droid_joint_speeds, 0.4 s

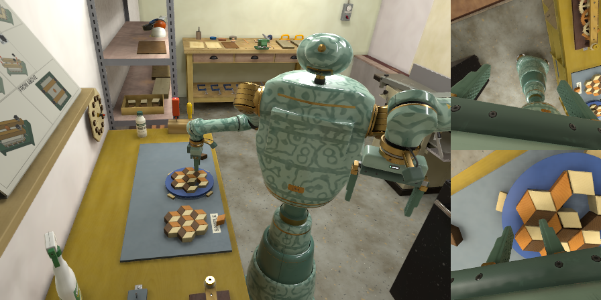R joints -51 -1 64 123 82 -111 -121, -33 -497 80, 1 0 -100, 95 31 1, 43. L joints 129 32 -109 80 161 -120 86, 481 200 502, 0 0 -100, 0 -100 0, 110. Torso joints 480. Base. Camera 1087 69 935, -80 -30 -52, -37 93 4

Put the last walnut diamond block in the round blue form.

[0.01, -0.12, 0.52, -0.52, 0.14, 0.09, -0.50, 0.61, -0.01, 0.00, 0.00, 0.01, -0.01, 0.01, 0.00, 0.00, 0.004, 0.000, 0.000, 0.000]
